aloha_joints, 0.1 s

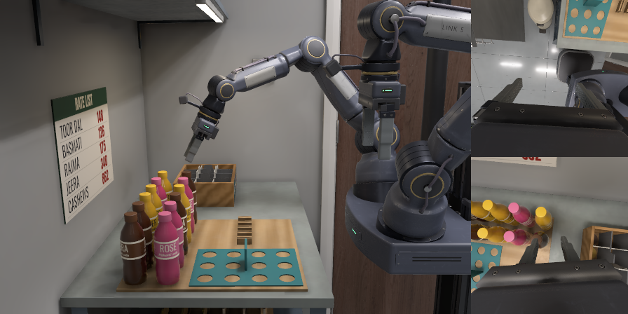R joints -14 40 4 75 -31 46 17, 643 -89 211, 46 10 -88, 22 -98 0, 45. L joints -8 -26 -15 104 -27 98 -10, 218 382 335, 0 0 -100, 0 -100 0, 110. Torso joints 537. Base. Camera 437 1218 510, 5 -97 -23, -100 -5 -2
[-0.144, -0.456, -0.270, 1.818, -0.471, 1.711, -0.182, 1.00, -0.248, 0.697, 0.067, 1.303, -0.543, 0.806, 0.300, 0.41, 0.537, 0.000, 0.000, 0.000]

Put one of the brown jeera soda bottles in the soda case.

[-0.144, -0.454, -0.269, 1.814, -0.470, 1.713, -0.182, 1.00, -0.277, 0.725, 0.090, 1.295, -0.577, 0.776, 0.345, 0.41, 0.536, 0.000, 0.000, 0.000]
